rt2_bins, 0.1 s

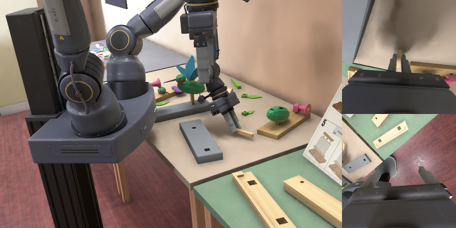R 406 -331 400, 0 0 -100, 0 -100 0, 110. L 443 145 30, 40 -29 -87, 57 82 -1, 12. Base. Camera 490 -1111 633, -20 90 -39, 98 17 -10

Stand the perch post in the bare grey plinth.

0 128 128 128 128 128 128 0 125 128 135 125 144 134 255 128 128 128
